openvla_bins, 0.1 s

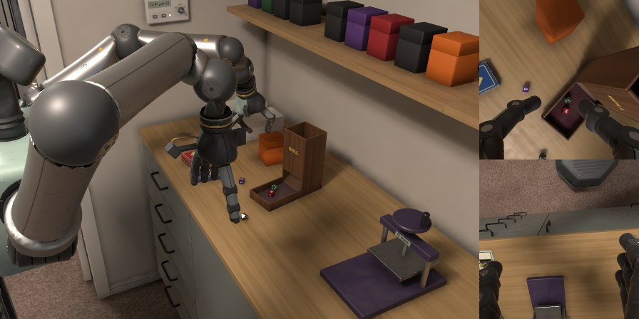R -42 68 898, 0 87 50, -44 -45 78, 126, tips 0 -75 145, 23 74 147, 0 74 147, -23 74 147. L 58 -97 1429, 25 66 71, 95 -2 -31, 40, tips 0 30 145, 23 -103 129, 0 -28 147, -23 -102 129. Camera 1724, 0 -86 -50

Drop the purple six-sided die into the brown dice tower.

128 128 128 128 128 128 255 128 128 128 128 128 128 128 128 128 128 128 128 124 133 132 123 116 121 82 128 128 128 128 128 128 128 128 128 128 128 128
